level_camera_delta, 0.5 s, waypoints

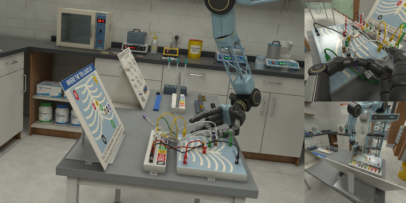R 285 444 1401, -59 40 -70, -77 -2 64, 3, tips 0 -15 158, 30 95 176, 0 11 161, -30 95 176. Camera 1298, 2 24 97, 100 -9 0

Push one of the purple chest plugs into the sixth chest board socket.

R500509503501500500497t500518488i500500500m500472478r500500500
